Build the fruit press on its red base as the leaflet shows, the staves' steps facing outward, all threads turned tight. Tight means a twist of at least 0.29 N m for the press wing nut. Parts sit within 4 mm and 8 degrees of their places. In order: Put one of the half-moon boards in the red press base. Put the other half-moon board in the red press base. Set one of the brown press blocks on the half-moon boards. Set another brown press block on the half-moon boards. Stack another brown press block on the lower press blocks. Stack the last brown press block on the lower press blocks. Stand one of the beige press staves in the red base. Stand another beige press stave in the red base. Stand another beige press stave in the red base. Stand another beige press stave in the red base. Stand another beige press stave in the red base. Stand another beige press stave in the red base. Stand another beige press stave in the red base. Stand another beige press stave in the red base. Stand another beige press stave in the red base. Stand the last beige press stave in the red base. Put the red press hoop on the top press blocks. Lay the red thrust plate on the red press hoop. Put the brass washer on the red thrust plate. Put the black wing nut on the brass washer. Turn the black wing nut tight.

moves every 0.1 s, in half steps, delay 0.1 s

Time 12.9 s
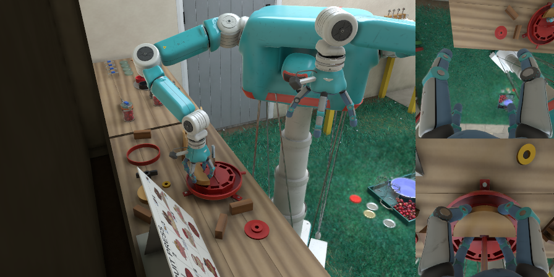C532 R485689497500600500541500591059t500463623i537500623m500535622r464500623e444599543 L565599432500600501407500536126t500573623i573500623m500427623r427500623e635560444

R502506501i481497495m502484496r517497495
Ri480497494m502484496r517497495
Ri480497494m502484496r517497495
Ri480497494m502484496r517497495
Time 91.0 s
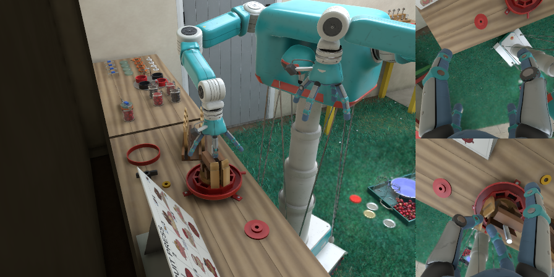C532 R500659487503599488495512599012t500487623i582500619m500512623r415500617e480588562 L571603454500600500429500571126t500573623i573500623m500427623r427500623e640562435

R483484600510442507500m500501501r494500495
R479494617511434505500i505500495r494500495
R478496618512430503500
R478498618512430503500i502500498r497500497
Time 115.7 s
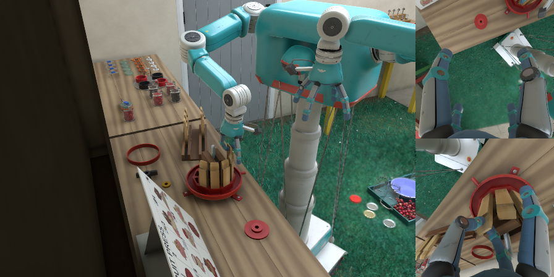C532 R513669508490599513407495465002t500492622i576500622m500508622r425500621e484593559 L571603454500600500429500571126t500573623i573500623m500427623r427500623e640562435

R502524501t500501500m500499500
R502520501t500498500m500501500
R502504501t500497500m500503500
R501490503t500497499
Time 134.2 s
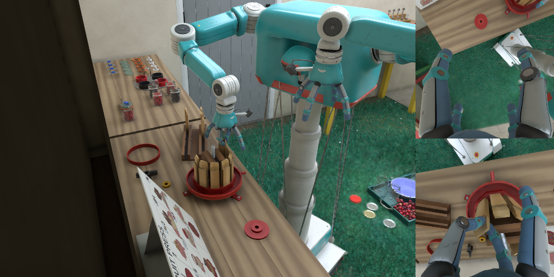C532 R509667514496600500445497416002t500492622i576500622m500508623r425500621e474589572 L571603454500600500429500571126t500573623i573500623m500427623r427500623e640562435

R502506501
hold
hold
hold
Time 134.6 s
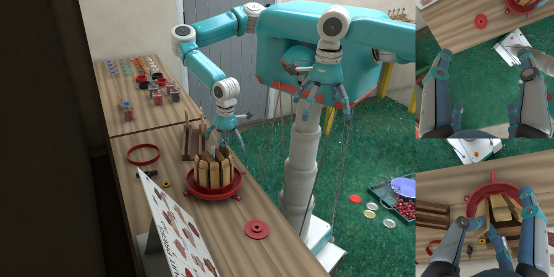C532 R509669514496600500445498416002t500492622i576500622m500508623r425500621e474590572 L571603454500600500429500571126t500573623i573500623m500427623r427500623e640562435

R502512501t500512493m500483489
R502524501t500504498m500494497
R502518501t500499500m500501500
Rt500498500m500502500
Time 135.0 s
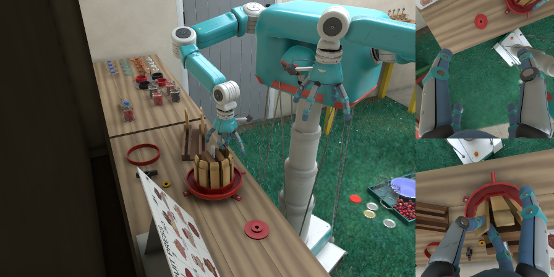C532 R509672514496600500445498416003t500492623i576500622m500508623r425500621e475592571 L571603454500600500429500571126t500573623i573500623m500427623r427500623e640562435

R502484501t500497500m500503500
R501470503t500497500
R500456504i503500499m500503500r497500499
R498452513502504501500i511500494r489500495
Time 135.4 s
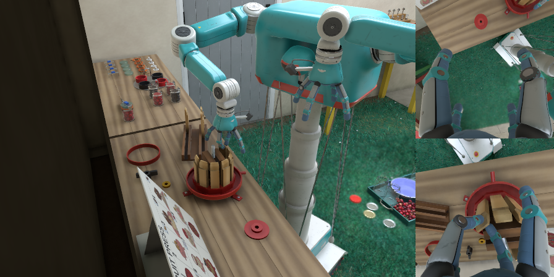C532 R509670514496600499445497416009t500489623i576500622m500511623r425500621e475591571 L571603454500600500429500571126t500573623i573500623m500427623r427500623e640562435

R488464539504514500500t500499500i512500493r487500493
R479484572507526499500t500499500i510500494r486500491
R469496601511538501500i509500494r489500492
R464498616513544502500i508500494r492500494
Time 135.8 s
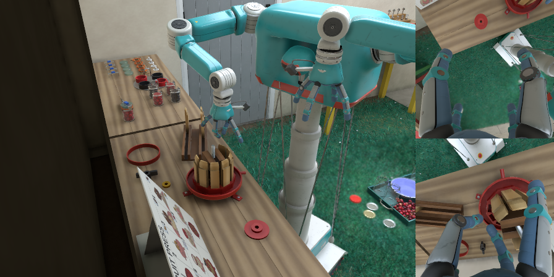C532 R505663525496600504434500425013t500487623i588500616m500513623r411500614e471586578 L571603454500600500429500571126t500573623i573500623m500427623r427500623e640562435

R463498622513544502500r495500496
R464498620512544503500i504500496r497500497
R463498622513546504500i503500497
R463498622515544505500i503500497
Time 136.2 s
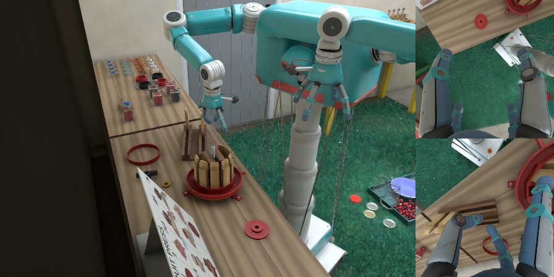C532 R497663552497599514413504451013t500487623i593500611m500513623r405500609e465583599 L571603454500600500429500571126t500573623i573500623m500427623r427500623e640562435

R464498620514544507500i502500498e501474598
R463498618514544509500i502500498
R468502609512540508500
R471510597512534508500i502500498
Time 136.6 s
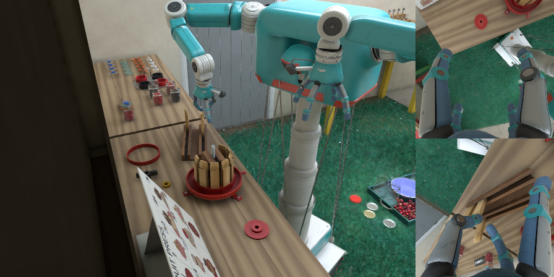C532 R490663578499597524401503483013t500487623i592500612m500513623r404500608e465578621 L571603454500600500429500571126t500573623i573500623m500427623r427500623e640561435

R479524566508522506500i504500496
R491534533505512504500i505500496
R497524510
hold
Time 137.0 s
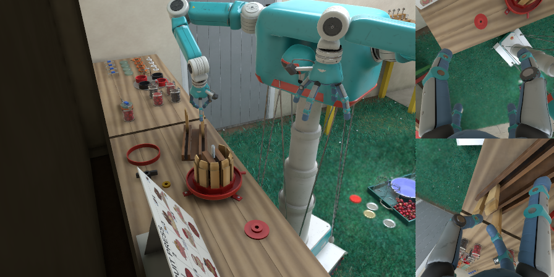C532 R486669591499596529400500498013t500487623i593500612m500513623r404500608e468578632 L571603454500600500429500571126t500573623i573500623m500427623r427500623e640561435

R502498501
hold
hold
hold
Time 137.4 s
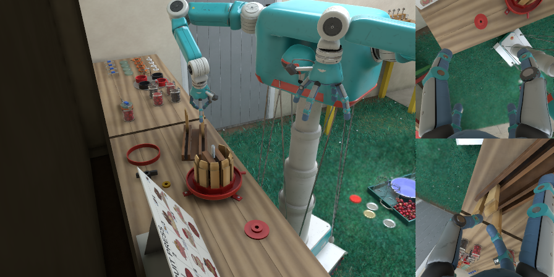C532 R486669591499596529400499498013t500487623i596500609m500513623r404500608e467579632 L571603454500600500429500571126t500573623i573500623m500427623r427500623e640561435

hold
R501498498
hold
hold
hold
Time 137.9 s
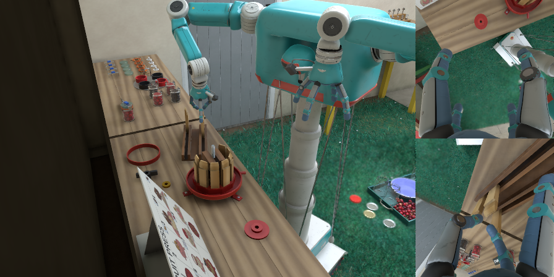C532 R486669590499596529400499498013t500487623i596500609m500513623r404500608e467579632 L571603454500600500429500571126t500573623i573500623m500427623r427500623e640561435

hold
R502518501t500498500m500502500
R503538499500502500500
R503540499
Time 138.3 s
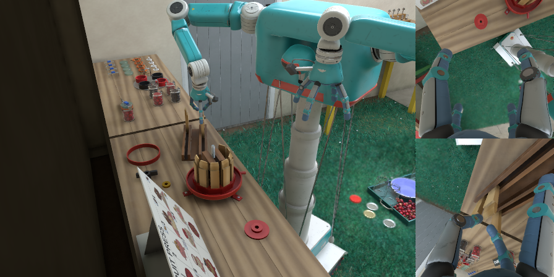C532 R486672590499596530400500498014t500486623i596500609m500514623r404500608e467580631 L571603454500600500429500571126t500573623i573500623m500427623r427500623e640561435

R502528501
R500514500
hold
hold
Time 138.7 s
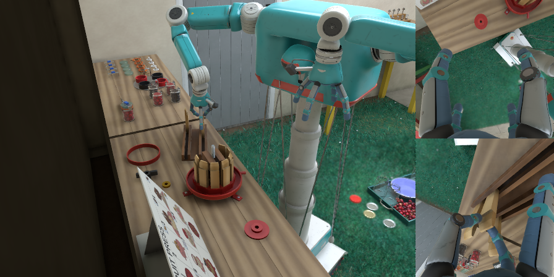C532 R486678590499596530400500499017t500485623i596500609m500515623r404500608e467584629 L571603454500600500429500571126t500573623i573500623m500427623r427500623e640561435

hold
Rt500505500m500495500
hold
Rm500495500
Rt500505500m500494500
Rt500504500m500494500
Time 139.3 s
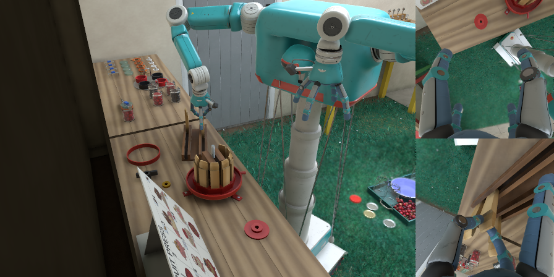C532 R486678590499596529400499499009t500489623i596500609m500511623r404500608e467584629 L571603454500600500429500571126t500573623i573500623m500427623r427500623e640561435

Rt500505500m500494500
Rt500505496m500491494r500500501
Rt500511492i497500502m500482487r502500502
Rt500516488i494500505m500475480r505500504
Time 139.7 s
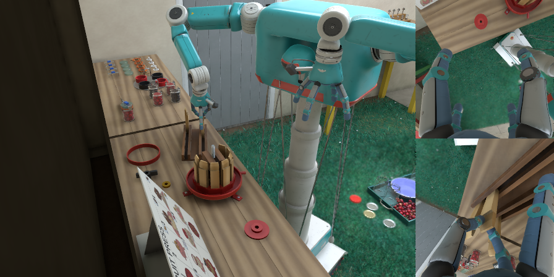C532 R486677590499596529400499499004t500491624i596500609m500509625r404500608e467584629 L571603454500600500429500571126t500573623i573500623m500427623r427500623e640561435

Ri493500506m500477483r505500504
R502482501t500516490i494500504r505500504
R502456501i496500503m500478484r505500504
R499438493497510501500r505500504
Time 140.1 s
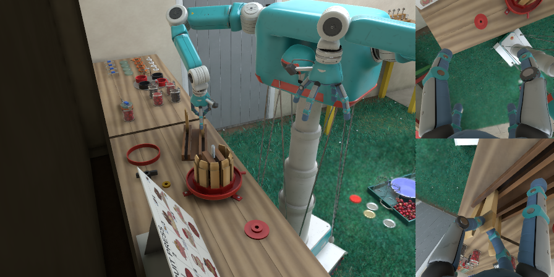C532 R486676590499596530400500499002t500492622i588500615m500507623r408500612e467584630 L571603454500600500429500571126t500573623i573500623m500427623r427500623e640561435

R496436476494528508500i496500503r506500504e502460501
R494450453490554515500i498500501r506500504e497476483
R491474431488578521500
R488492419482594523500r506500503
